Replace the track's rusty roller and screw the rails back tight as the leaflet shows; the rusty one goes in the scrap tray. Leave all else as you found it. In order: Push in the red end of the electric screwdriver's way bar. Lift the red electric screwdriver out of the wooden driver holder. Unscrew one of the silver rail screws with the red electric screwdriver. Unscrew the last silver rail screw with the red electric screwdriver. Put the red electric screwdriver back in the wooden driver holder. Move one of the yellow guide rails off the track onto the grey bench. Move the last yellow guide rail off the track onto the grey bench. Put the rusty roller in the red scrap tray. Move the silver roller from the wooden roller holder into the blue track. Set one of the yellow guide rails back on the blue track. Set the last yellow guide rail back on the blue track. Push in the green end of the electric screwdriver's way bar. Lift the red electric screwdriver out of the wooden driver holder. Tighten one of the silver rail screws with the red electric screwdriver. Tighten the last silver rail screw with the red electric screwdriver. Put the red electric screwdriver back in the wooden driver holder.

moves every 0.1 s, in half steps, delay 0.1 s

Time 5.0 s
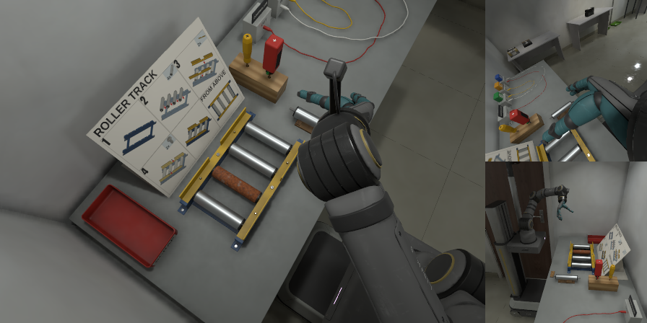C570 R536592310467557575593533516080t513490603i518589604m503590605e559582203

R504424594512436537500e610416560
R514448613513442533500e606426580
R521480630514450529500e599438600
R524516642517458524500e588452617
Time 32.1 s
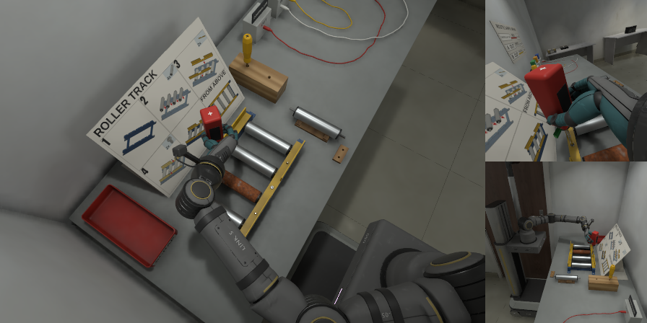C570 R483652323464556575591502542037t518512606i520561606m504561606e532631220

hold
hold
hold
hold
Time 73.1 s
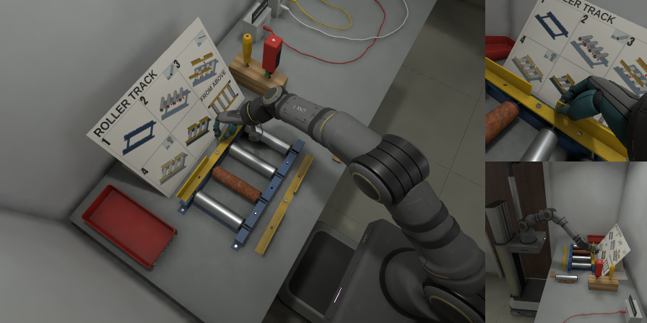C570 R485678333473591470413490549000t514535604i519546605m506544605e556598279

R501488503486500508500
R501492503
R502494501494500504500
hold
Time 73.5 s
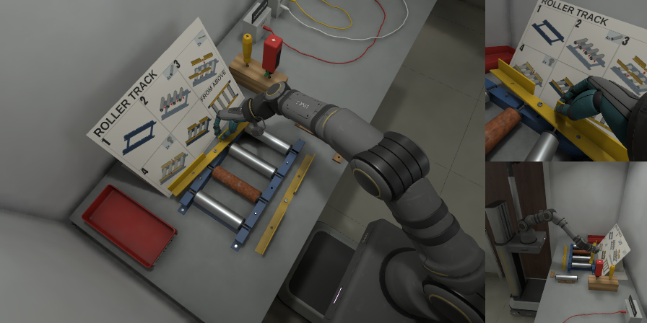C570 R485676333469588464414490549000t515535604i519547605m505543605e557599281

hold
hold
hold
R503498499
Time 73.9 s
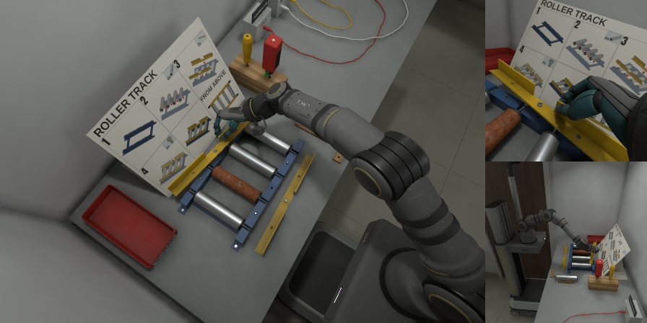C570 R485676333468587463414490549000t515535604i519547605m505542605e557599281

R506498496
R512498492
R522498487499498502500
R531496482499496502500
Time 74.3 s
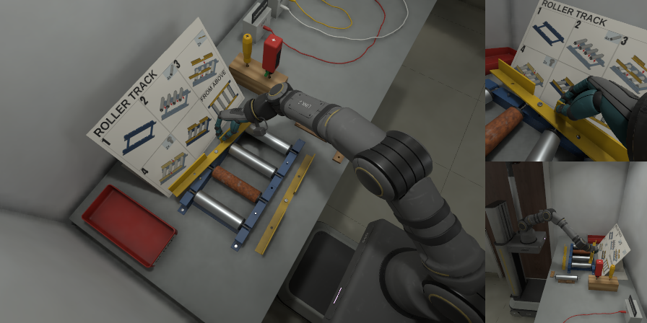C570 R486676332468587463414490550000t515535604i519547605m505542605e558598281

R542496475499494502500
R549496467501494503500
R563496460500494504500
R574496453500492504500
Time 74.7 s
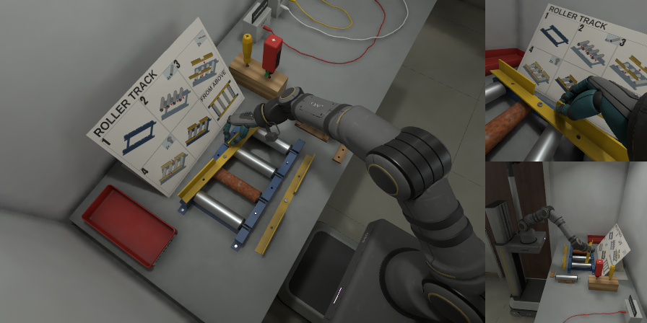C570 R494676327468587463413488547000t515535604i519547605m505542605e561593280

R585496447500490504500
R591496443500490504500
R597496437500490506500
R604496435500488506500
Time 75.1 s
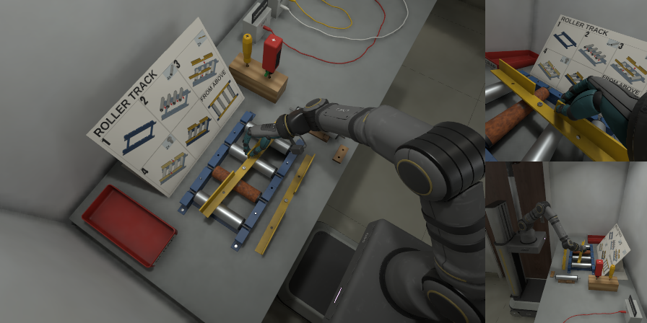C570 R508676318467587462411485543000t515535604i519547605m505542605e567585278

R610496431500488506500
R611496429500488506500
R611496429500488506500
R608496430500486506500
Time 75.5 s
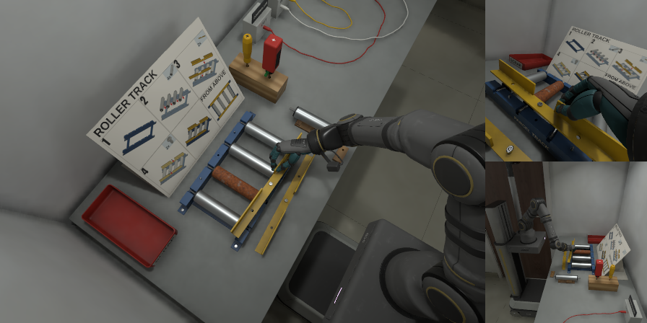C570 R526675306466586461409481537000t515534604i519547605m505542605e575578274

R604500435499488504500
R597510439499488504500
R574534453499490504500
R550558470e511534545
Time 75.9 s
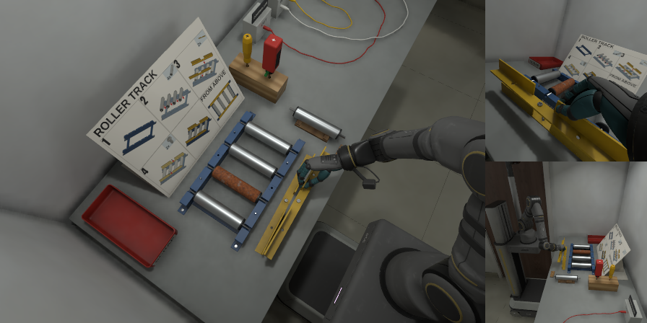C570 R544676294466585460407478531000t515534604i519547605m505542605e581574272

R525570486
R511570494
R503560499
R500548500
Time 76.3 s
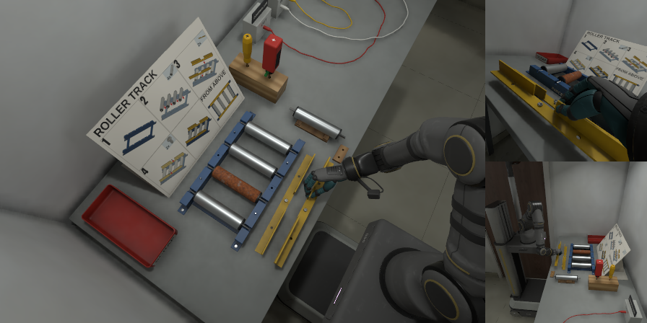C570 R548687291466584458407477529000t515534604i519547605m505542605e582581280

R500534500
R500524500
R500514500
hold
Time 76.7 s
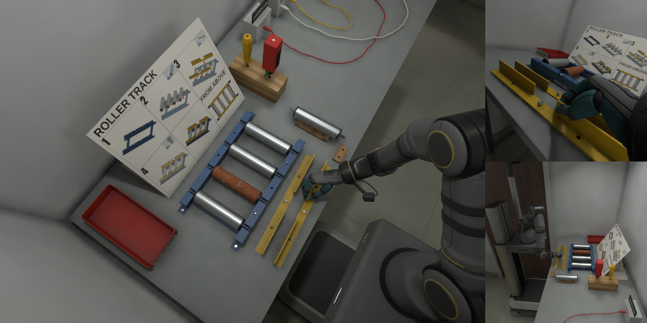C570 R548694291466584458407477529000t515534604i519547605m505542605e581586285

hold
R500500500
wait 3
R500500500500500500500t502522489i498489495m498489493
Rt501508497i500496499m499496498
Rt500499500i500501500m499500500
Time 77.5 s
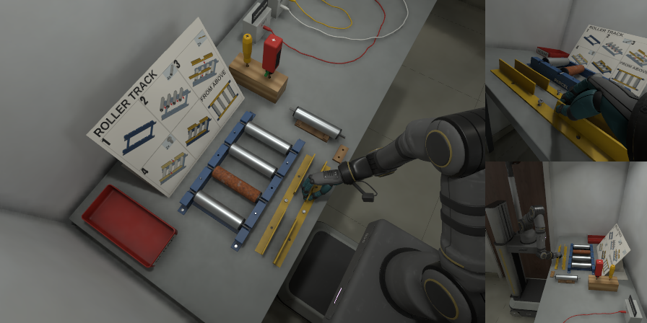C570 R548694291466585458407477529000t515534604i518547605m507543605e581587286

Ri500502500m499501500
Rt499499500i500502500m500502500
Rt500498500i500502500m500502500
Rt499495500i500505500m500507500
Rt498489500i501509500m500512500
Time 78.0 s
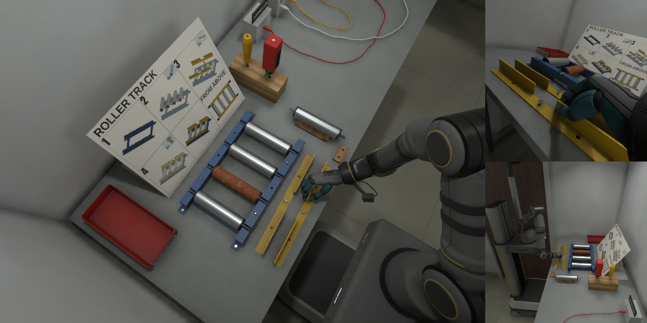C570 R548694291466584458407477529003t515531604i519550605m505545605e581587286

Rt498492500i501506500
hold
hold
hold
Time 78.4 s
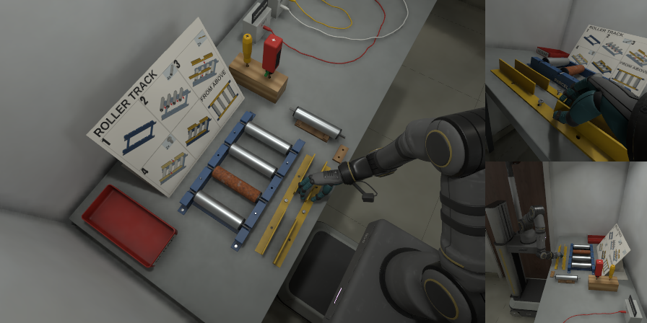C570 R548694291466584458407477529021t513523604i520557605m505556605e581587286

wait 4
R499498502
R501494503
R504488506
R508478512
R511470517
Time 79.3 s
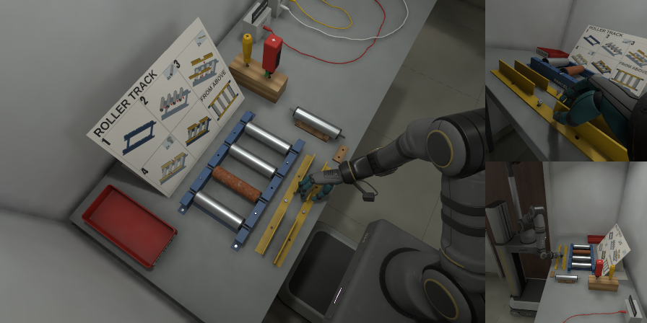C570 R549693292466584458407477529022t513522604i520557605m505557605e581587285

R506464517504496500500
R499462515510490502500
R492456514516486504500
R489450517518482503500
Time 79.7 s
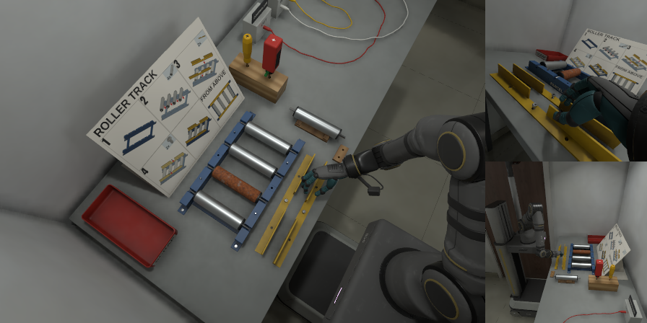C570 R550688294467585460406476526022t513522604i520557605m505557605e582583282

R490452515518484503500
R491462513515486501500
R495476509
R496488505504496501500
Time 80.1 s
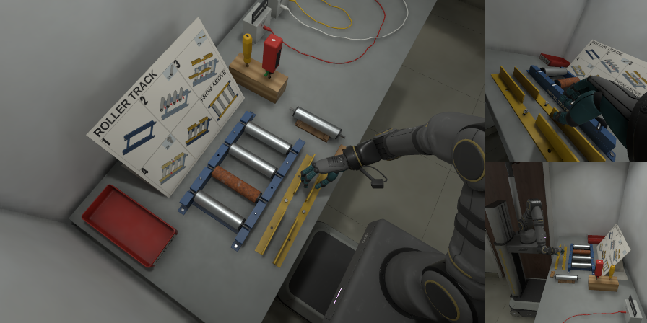C570 R548680297469589466405473514022t513522604i520557605m505557605e583577277

hold
hold
hold
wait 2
R500502500
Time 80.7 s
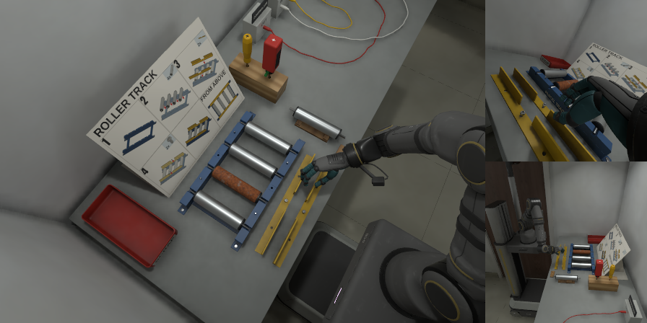C570 R548679298469589467405472512022t513522604i520557605m505557605e583577276

hold
R499502502
R499500502
hold
hold
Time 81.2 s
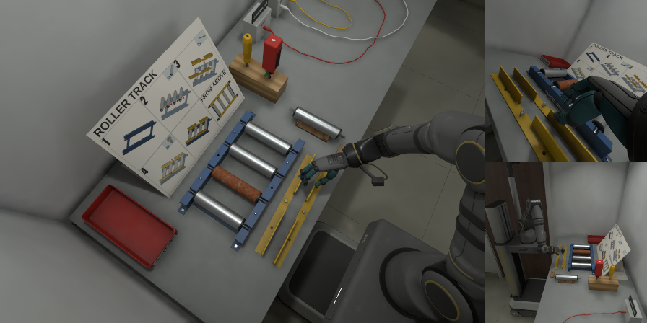C570 R548679298469589467405472512022t513522604i520557605m505557605e583577276

B504500500
B516500500
B528500500
B531500500
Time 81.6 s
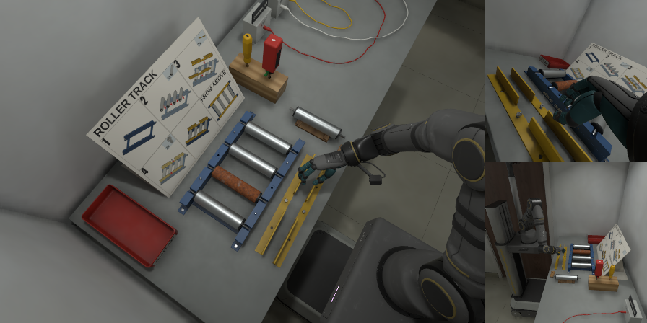C570 R545679300469589467405472512022t513522604i520557605m505557605e581577278

B522500500
hold
hold
hold
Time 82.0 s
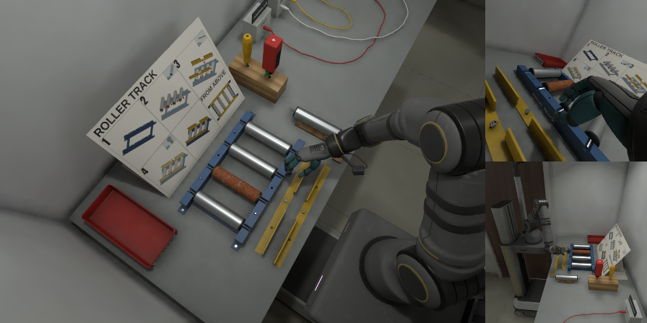C570 R538679304470589467405472512022t513522604i520557605m505557605e573577283

hold
hold
R490496503506494500500t500495500i500505500m500505500
R479490505512490502500t500489500i500511500m500510500
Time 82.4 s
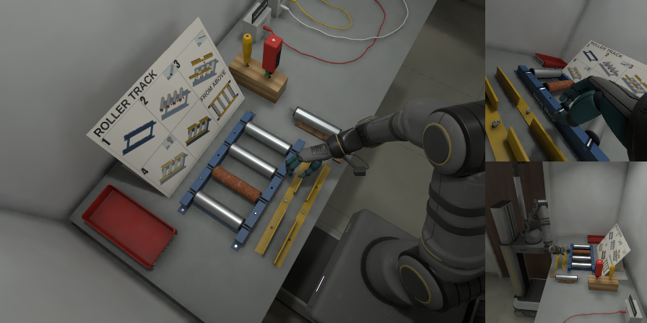C570 R538679304469589467405472512022t513522604i520557605m505557605e573577283

R464486505518482503500t500484500i500515500m500515500
R455486504525476503500i500512500m500512500
R451488500530472505500
R450494496532470506500
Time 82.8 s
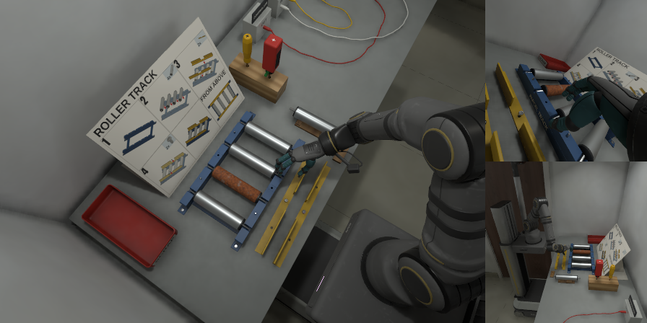C570 R531677305472593476405470495053t513507604i520573605m506572605e571575280

R452498490532470506500t500498500
R456502487533468504500
R458504486535468505500
R459504484535468505500
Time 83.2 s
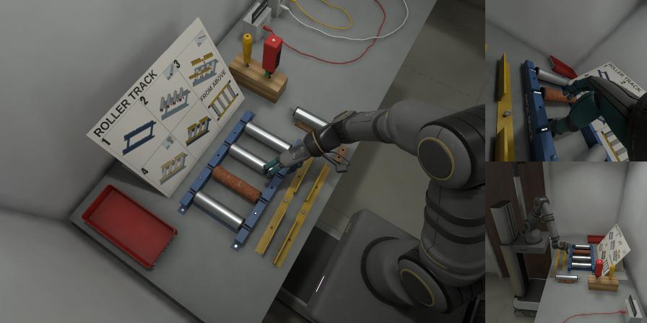C570 R524677304472595487408470475056t513505604i520573605m506573605e569575279

R457504483534470507500
R457506483532470506500
R457506483532468506500
R459506484533468504500
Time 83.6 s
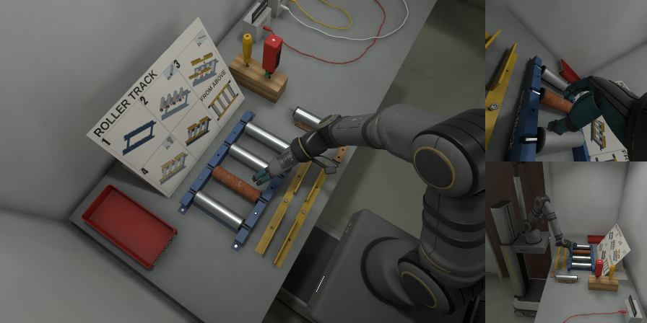C570 R517678302470595501416475452056t513505604i520573605m506573605e567574276

R459506484533468504500
R461508485533470504500
R460508482532470506500
R462508483532470506500
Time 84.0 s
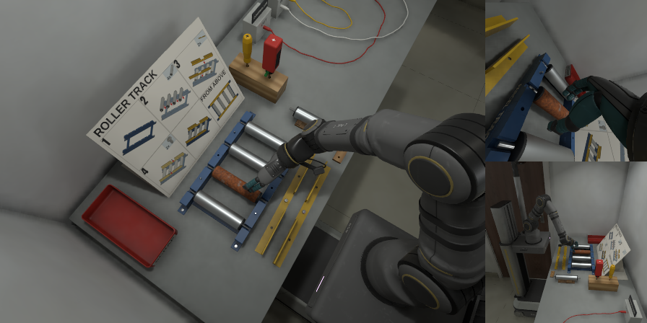C570 R510679299467593514427484433056t513505604i520573605m506573605e564574275

R465506486530472505500
R468504488526476504500
R476504491520482503500
R481502493516486502500
